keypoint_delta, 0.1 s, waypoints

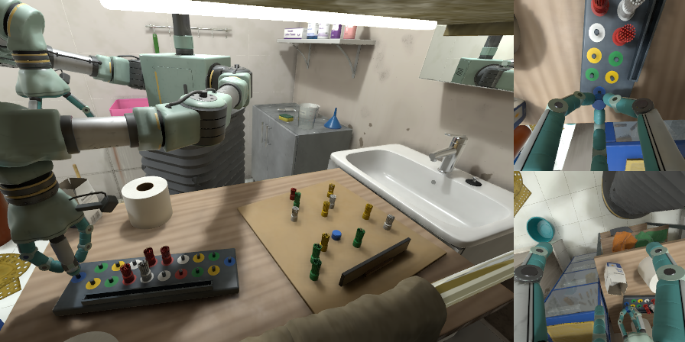R -492 211 567, 0 100 0, 92 0 -38, 142, tips 0 -82 147, 71 41 147, -71 41 147. L -324 356 287, 0 100 0, 73 0 -68, 15, tips 0 15 146, 13 -8 146, -14 -8 146. Base. Camera 413, 1 48 88, 100 -3 0

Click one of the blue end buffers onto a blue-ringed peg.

R500500500500500500500500500 L502511500490500510511500490t500485492i479512486m521511487 B500500500
